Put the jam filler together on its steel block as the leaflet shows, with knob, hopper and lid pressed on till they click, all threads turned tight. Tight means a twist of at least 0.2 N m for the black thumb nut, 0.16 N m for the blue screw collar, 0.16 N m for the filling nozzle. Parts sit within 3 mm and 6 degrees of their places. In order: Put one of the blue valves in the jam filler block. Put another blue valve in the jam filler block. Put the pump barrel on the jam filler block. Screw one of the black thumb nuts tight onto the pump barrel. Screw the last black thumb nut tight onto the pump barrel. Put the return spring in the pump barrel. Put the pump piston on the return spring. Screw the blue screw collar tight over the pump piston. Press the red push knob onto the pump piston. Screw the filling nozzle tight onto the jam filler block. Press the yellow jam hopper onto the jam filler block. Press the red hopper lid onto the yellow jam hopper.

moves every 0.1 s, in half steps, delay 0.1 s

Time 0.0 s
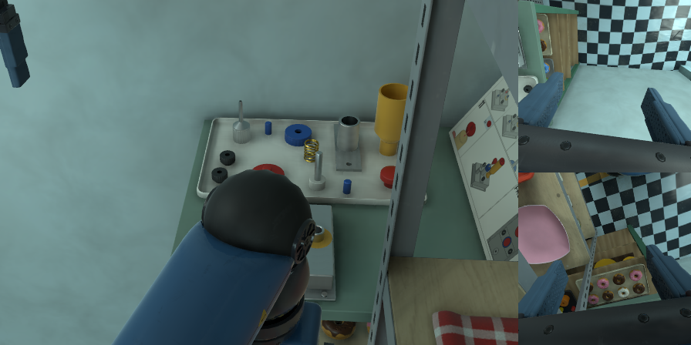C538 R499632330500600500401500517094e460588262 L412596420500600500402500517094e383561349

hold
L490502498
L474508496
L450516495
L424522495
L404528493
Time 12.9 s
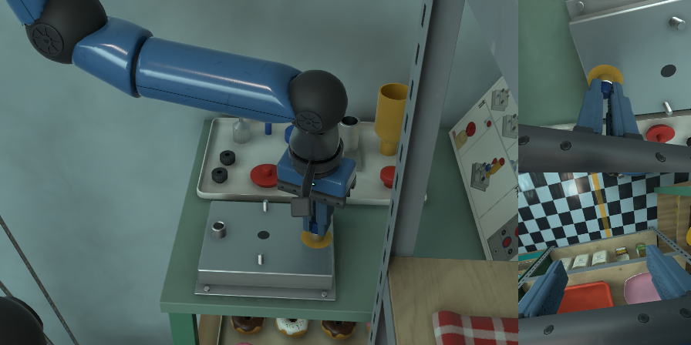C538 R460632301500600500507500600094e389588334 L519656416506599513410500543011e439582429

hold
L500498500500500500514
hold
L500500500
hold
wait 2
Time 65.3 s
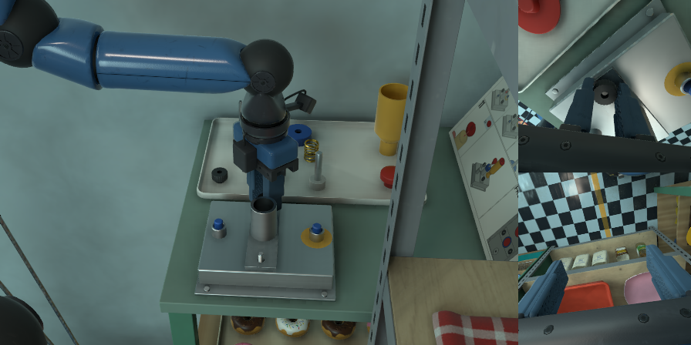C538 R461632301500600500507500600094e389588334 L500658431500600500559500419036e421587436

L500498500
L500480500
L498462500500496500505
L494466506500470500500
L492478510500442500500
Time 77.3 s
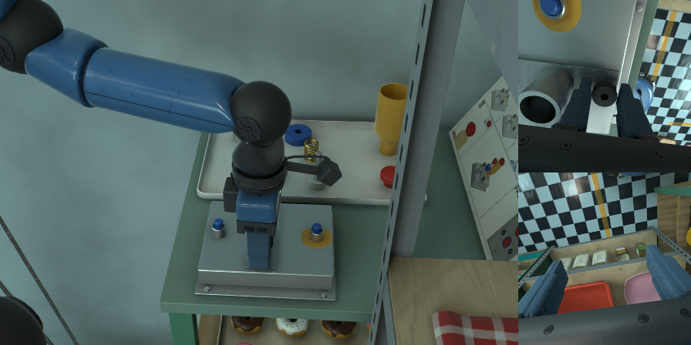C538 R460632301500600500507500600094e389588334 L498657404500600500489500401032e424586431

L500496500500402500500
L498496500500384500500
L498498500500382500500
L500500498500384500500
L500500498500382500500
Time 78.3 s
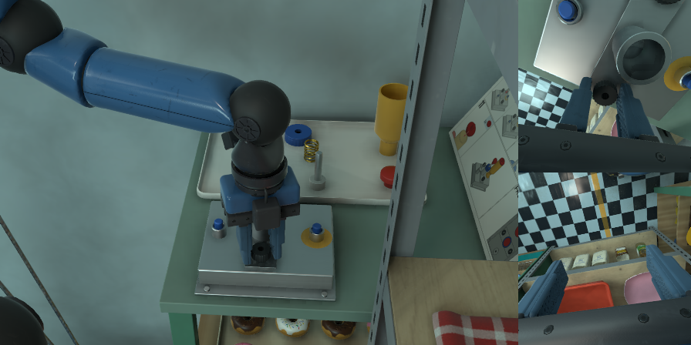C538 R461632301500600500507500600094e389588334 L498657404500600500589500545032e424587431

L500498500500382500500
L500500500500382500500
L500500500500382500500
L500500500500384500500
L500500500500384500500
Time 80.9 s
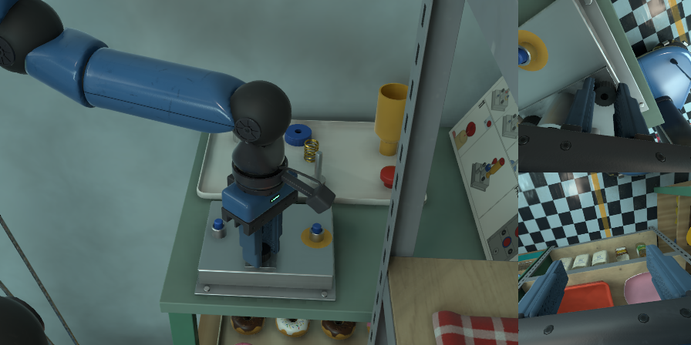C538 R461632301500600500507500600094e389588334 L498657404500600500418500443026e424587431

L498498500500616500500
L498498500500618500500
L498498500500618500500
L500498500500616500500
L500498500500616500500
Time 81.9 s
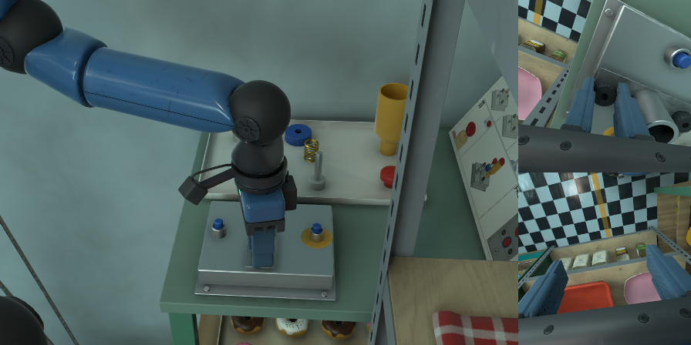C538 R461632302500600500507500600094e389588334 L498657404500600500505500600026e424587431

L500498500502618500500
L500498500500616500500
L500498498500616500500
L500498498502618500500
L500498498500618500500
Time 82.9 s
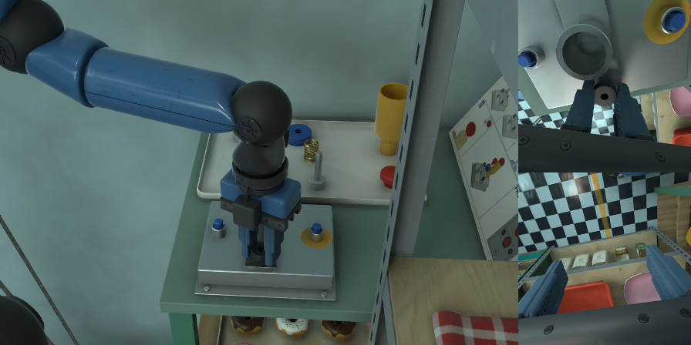C538 R461632302500600500507500600094e389588334 L498657404500600500576500435026e424586431

L498498498500618500500
L498498498500618500500
L498498498500610500510
L498498498500568500506
L498498500500524500500
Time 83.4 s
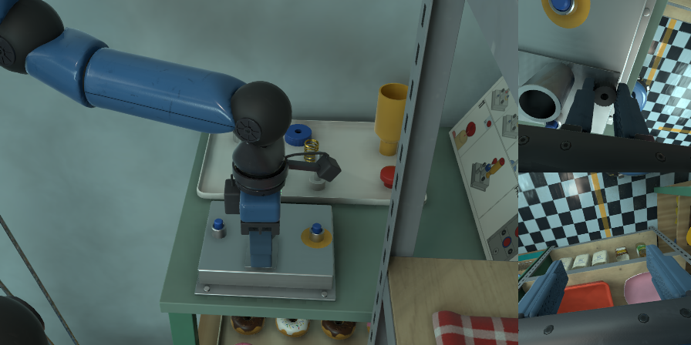C538 R461632302500600500507500600094e389588334 L498657404500600500491500400026e424586431

hold
hold
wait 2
L500500500
hold
hold
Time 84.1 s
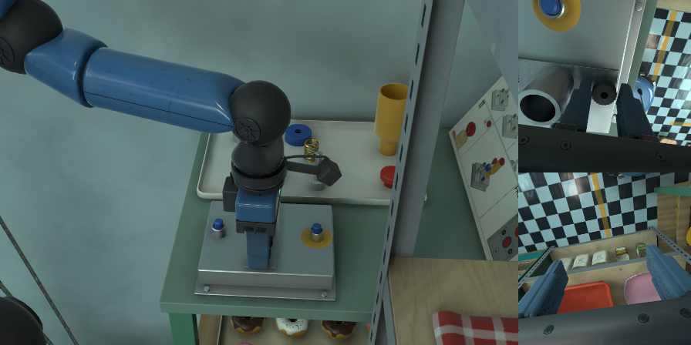C538 R461632301500600500507500600094e389588334 L498657404500600500489500401032e424587431

L500500500500450500500
L500500500500400500500
L500500500500384500500
L500500500500384500500
L500500500500382500500
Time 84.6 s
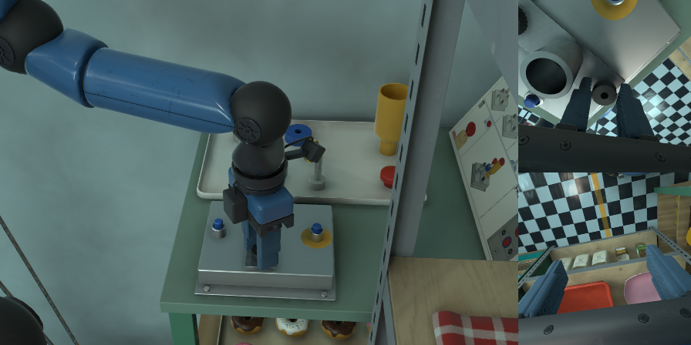C538 R460632301500600500507500600094e389588334 L498657404500600500564500423032e424586431

L500498500500382500500
L500498500500382500500
L500500500500382500500
L498500500500384500500
L500500500500384500500
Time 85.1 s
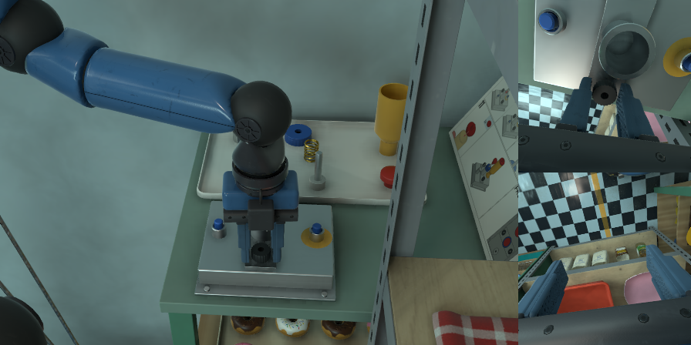C538 R460632301500600500507500600094e389588334 L498657404500600500597500524032e424586431

L500500500500382500500
L500498500500382500500
L498498500500382500500
L500500500500382500500
L500500500500382500500
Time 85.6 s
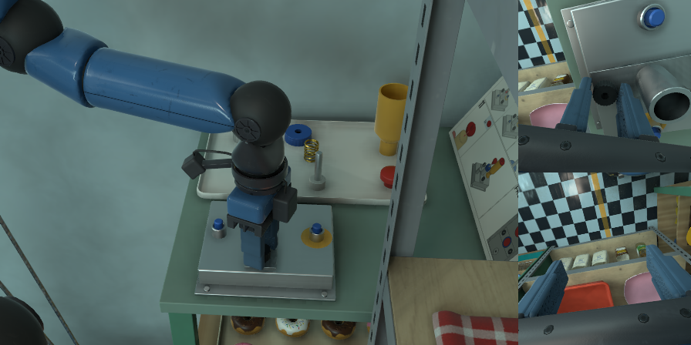C538 R461632301500600500507500600094e389588334 L498657404500600500531500595032e424586431

L500500500500384500500
L500500500500384500500
L500500500500382500500
L500498500500382500500
L500498500500382500500
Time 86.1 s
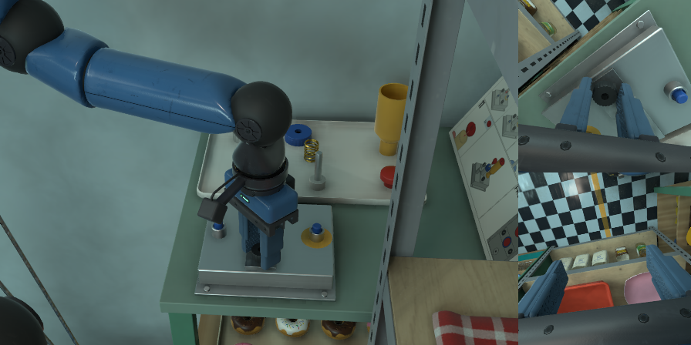C538 R461632301500600500507500600094e389588334 L498657404500600500421499562032e424586431

L500500500500382498500
L500500500500382498500
L498500500500384500500
L500500500500384500500
L500500500500384500500
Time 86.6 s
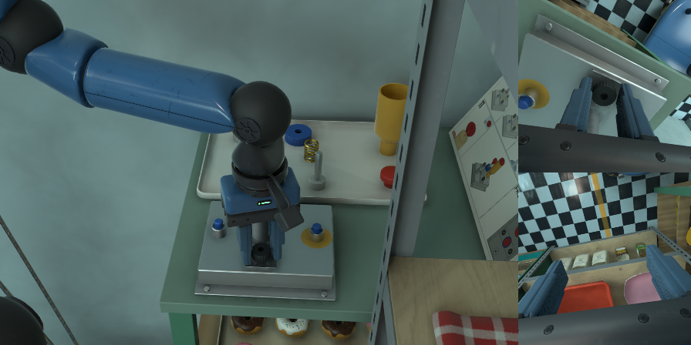C538 R460632301500600500507500600094e389588334 L498657404500600500410500457032e424586431

L500498500500390500468
L500498500500432500500
L500500500500476500500
hold
hold
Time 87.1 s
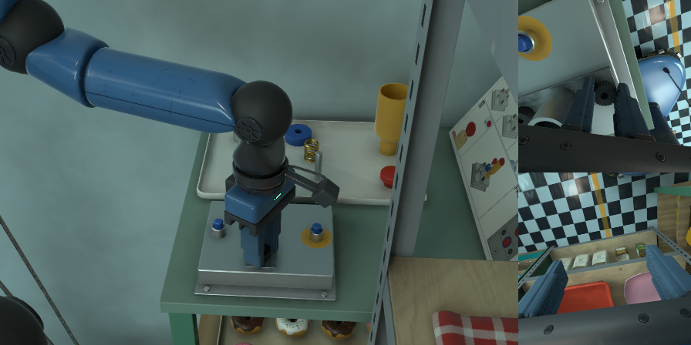C538 R460632302500600500507500600094e389588334 L498657404500600500444500417026e424586431

hold
L498500500500550500500
L498500500500600500500
L498500500500616500500
L498500500500616500500
L498500500500618500500
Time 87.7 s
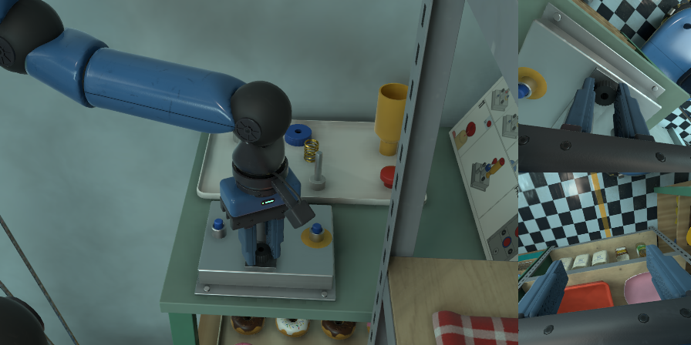C538 R461632301500600500507500600094e389588334 L498657404500600500401500483026e424586431

L500500500500618500500
L500500500500618500500
L500500500500618500500
L500500500500616500500
L500500500500616500500
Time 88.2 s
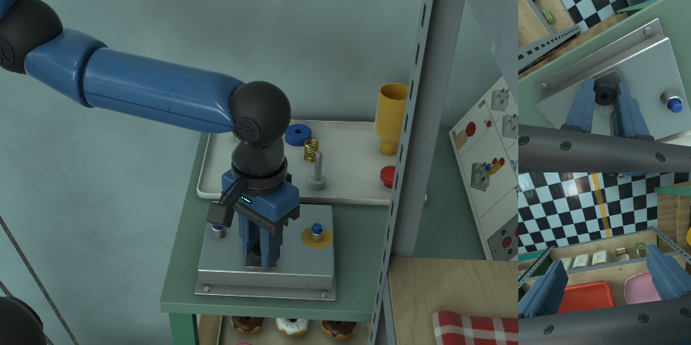C538 R460632301500600500507500600094e389588334 L498657404500600500442500581026e424587431

L500500500500618500500
L500500500500618500500
L500500498500616500500
L500500498500616500500
L500500498500618500500
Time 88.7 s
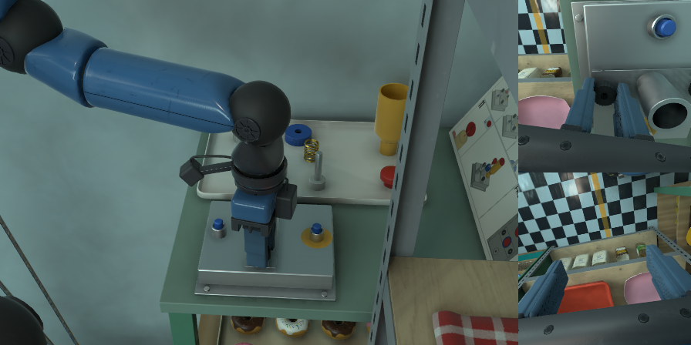C538 R460632302500600500507500600094e389588334 L498657404500600500547500588026e424587431

L500500498500618500500
L500500498500618500500
L500500498500618500500
L500500498500618500500
L500500498500616500500
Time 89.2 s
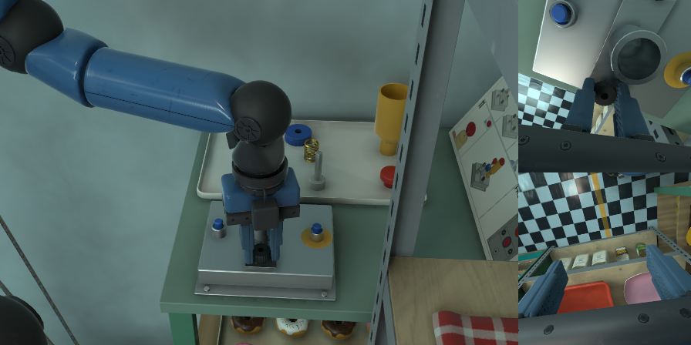C538 R461632302500600500507500600094e389588334 L498657404500600500600500496026e424586431

L500500498500618500500
L498500498500618500500
L498500498500616500500
L498500498500616500500
L498500498500618500500
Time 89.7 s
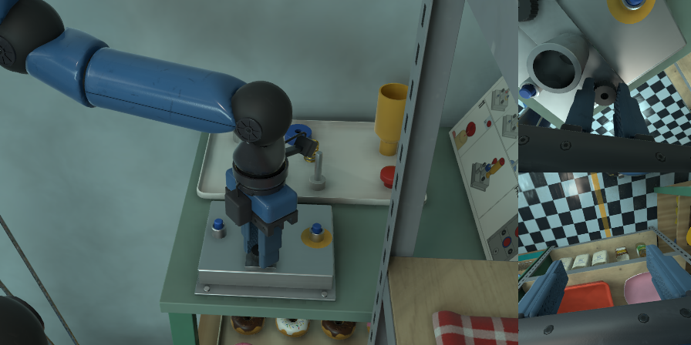C538 R461632302500600500507500600094e389588334 L498657404500600500541500409026e424586431

L498500498500610498510
L498500498500568498506
L498500498500524500500
hold
L500500500500500500500
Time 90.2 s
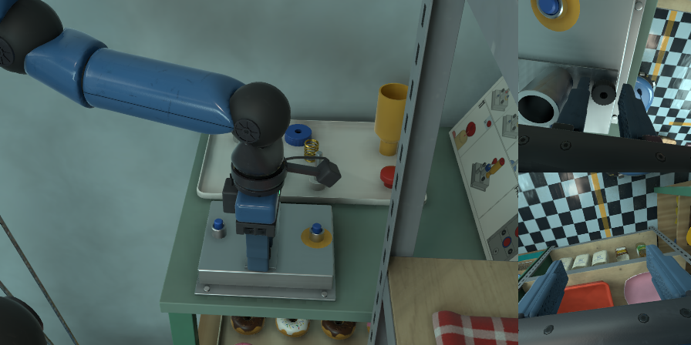C538 R460632301500600500507500600094e389588334 L498658403500600500489500401032e424586431

hold
hold
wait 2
L500498500500450500500
L500498500500400500500
L500500500500384500500
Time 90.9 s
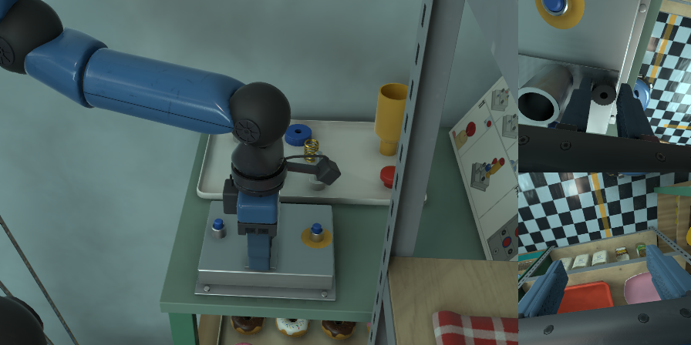C538 R460632301500600500507500600094e389588334 L498658403500600500515500401032e424587431

L500500500500384500500
L500500500500382500500
L500498500500382500500
L500498500500382500500
L500500500500384500500
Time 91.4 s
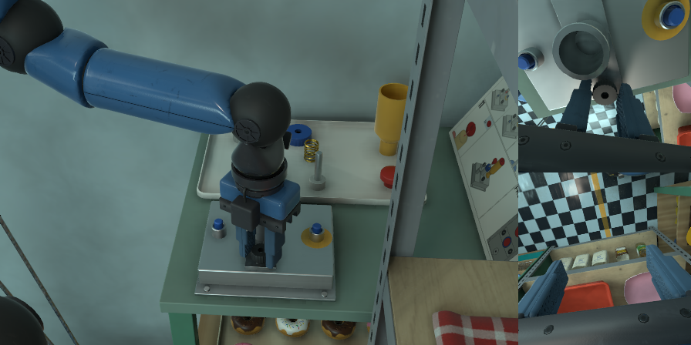C538 R461632301500600500507500600094e389588334 L498657403500600500595500470032e424586431

L500500500500384500500
L500500500500382500500
L500500500500382500500
L500500500500382500500
L500498500500382500500
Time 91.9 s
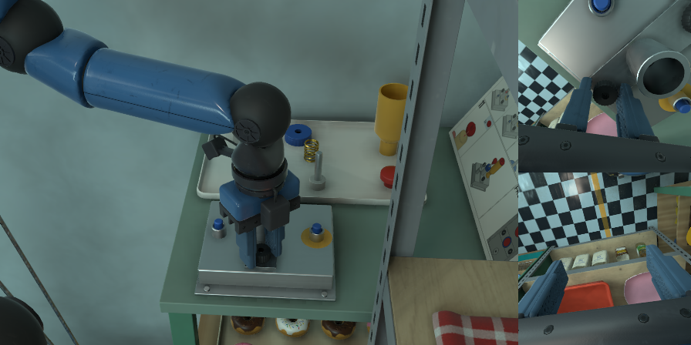C538 R461632301500600500507500600094e389588334 L498658403500600500569500572032e424586431

L500498500500384500500
L500500500500384500500
L500500500500384500500
L500500500500382500500
L500500502500382500500
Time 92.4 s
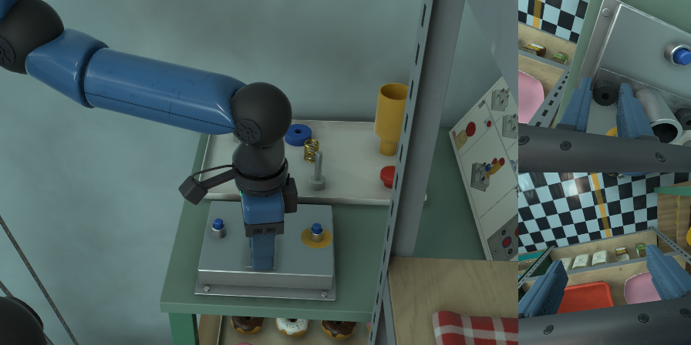C538 R460632301500600500507500600094e389588334 L498657403500600500466499594032e424586430

L498500502500384498500
L498500500500384498500
L500500500498382500500
L500498500498382500500
L500498500500382500500
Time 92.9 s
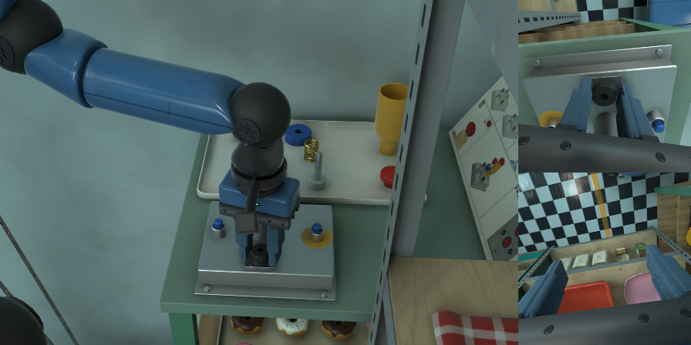C538 R460632301500600500507500600094e389588334 L498658404500600500401500511032e424586431

L500500500500384500500
L500500500500384500500
L500500500500390500468
L500500500500432500500
L500500500500476500500
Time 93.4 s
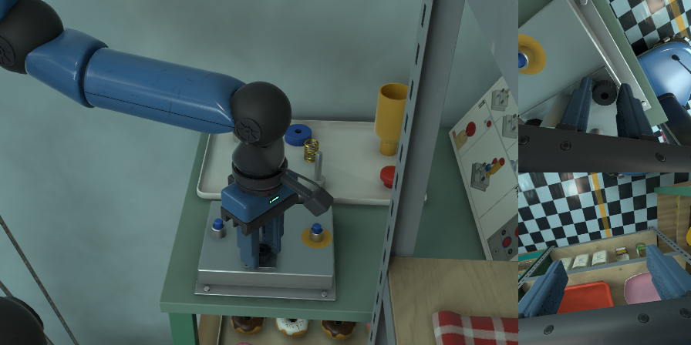C538 R461632301500600500507500600094e389588334 L498658404500600500441500420032e424586431

hold
hold
hold
L500498500500550500500
L500498498500600500500
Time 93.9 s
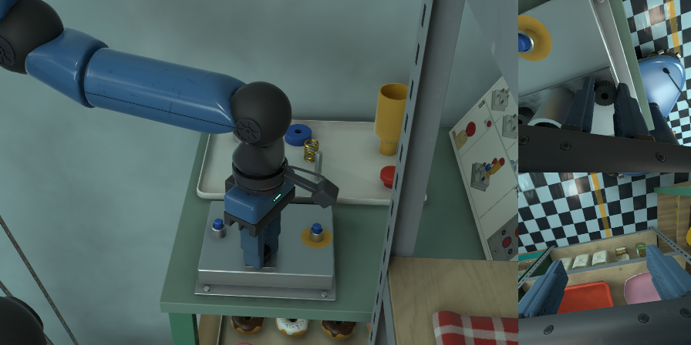C538 R461632301500600500507500600094e389588334 L498658404500600500433500426026e424586431

L500498498500616500500
L500498498500618500500
L500498500500618500500
L500498500500618500500
L500498500500616500500
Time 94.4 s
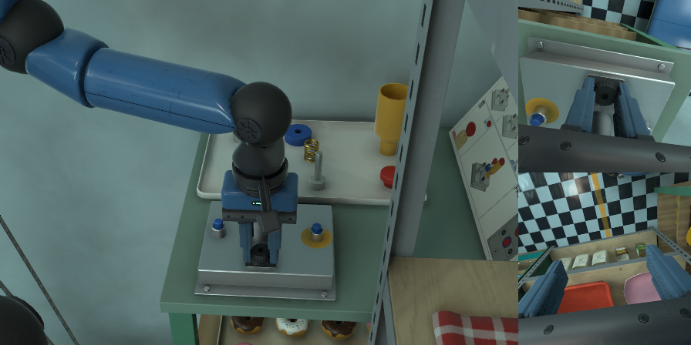C538 R461632302500600500507500600094e389588334 L498658404500600500404500528026e424586431

L500498498500616500500
L500498498500618500500
L500498498500618500500
L500498498500618500500
L500498498500618500500
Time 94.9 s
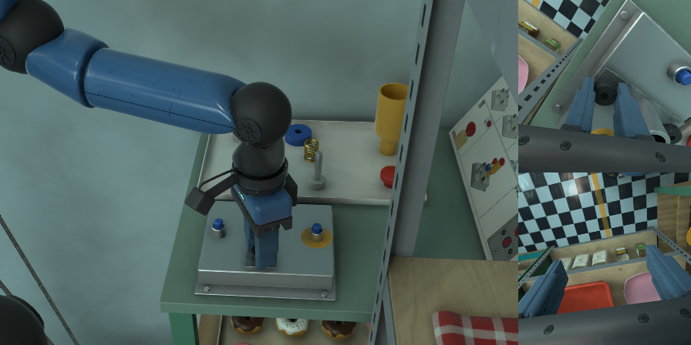C538 R461632302500600500507500600094e389588334 L498658404500600500483500598026e424586431

L500498500500618500500
L500498500500616500500
L500498498500618500500
L500498498500618500500
L500498498500618500500
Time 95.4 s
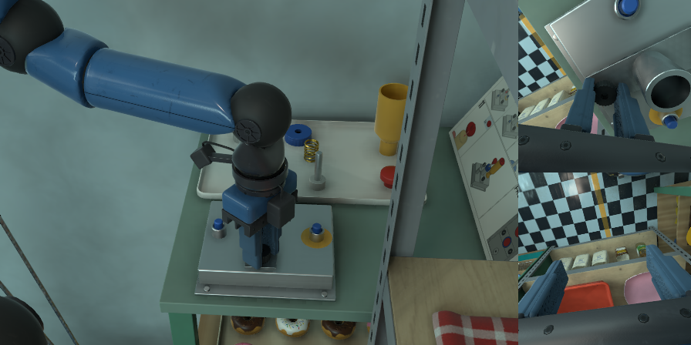C538 R461632302500600500507500600094e389588334 L498658404500600500581500559026e424586431

L500498498500616500500
L500498498500616500500
L500498498500618500500
L500498498500618500500
L500498498500618500500
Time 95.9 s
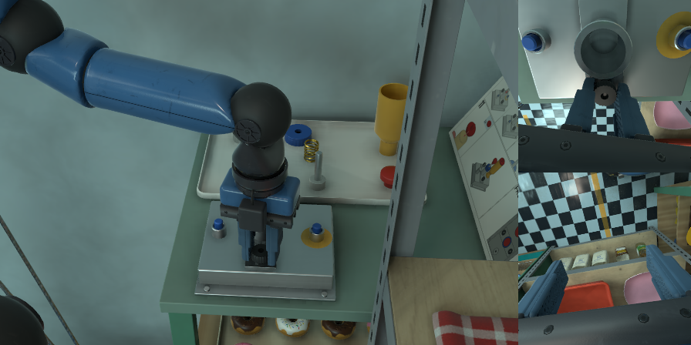C538 R461632302500600500507500600094e389588334 L498658404500600500593500463026e424586431

L500498498500618500500
L500498498500618500500
L500498498500616500500
L500498498500608500510
L500498498500568500506
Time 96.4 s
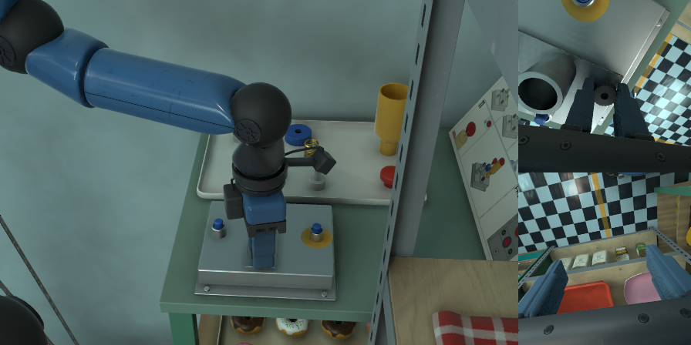C538 R461632302500600500507500600094e389588334 L498658404500600500500500400026e424586431

L500498498500524500500
hold
hold
hold
L498500502500500500500
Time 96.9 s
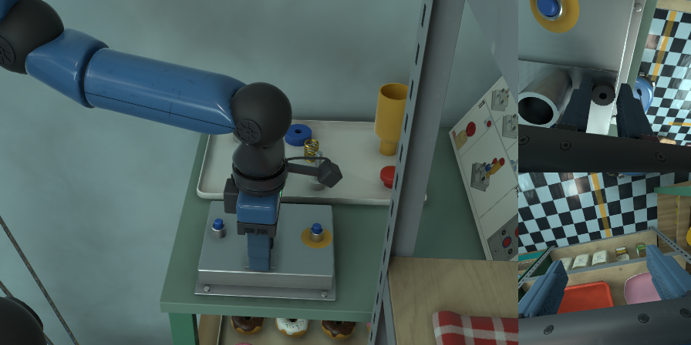C538 R460632301500600500507500600094e389588334 L498658403500600500489500401032e424586431

hold
hold
L500500500
hold
L500500500500492500500
L500500500500456500500
